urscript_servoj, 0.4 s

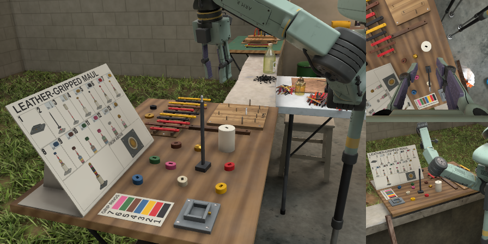R joints -64 116 63 87 51 116 91, 639 77 262, -12 -13 -98, -75 66 0, 43. Torso joints 606. Base. Camera 735 983 492, 0 -92 -38, -100 1 -4
servoj([-1.1232, 2.0277, 1.1070, 1.5267, 0.8840, 2.0191, 1.5851])
rq_move(163)
set_torso([0.606])
set_base([0.000, 0.000, 0.0000])

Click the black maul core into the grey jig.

servoj([-1.1216, 2.0500, 1.2305, 1.3215, 0.9297, 2.0107, 1.6534])
rq_move(186)
set_base([0.000, 0.000, -0.0004])
